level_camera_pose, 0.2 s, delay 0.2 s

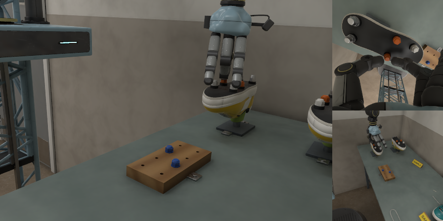R 160 125 729, 0 100 0, -23 0 -97, 15, tips 0 -20 158, 30 124 158, 0 18 161, -30 124 157. Camera 1083, 2 30 96, 100 -6 0
R540531432500600500477500403015t500500500i500500500m500500500r500500500

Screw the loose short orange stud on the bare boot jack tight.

R540531432500600500554500416015r500501499
